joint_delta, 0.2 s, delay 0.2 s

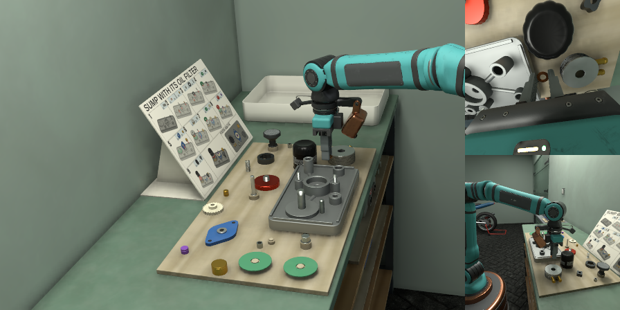R joints 39 5 97 0 78 146, 565 -410 71, 0 0 -100, -10 -100 0, 23. Camera 385 1150 788, 25 -88 -41, -97 -23 -10

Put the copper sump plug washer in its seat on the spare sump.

R435424528501548565477
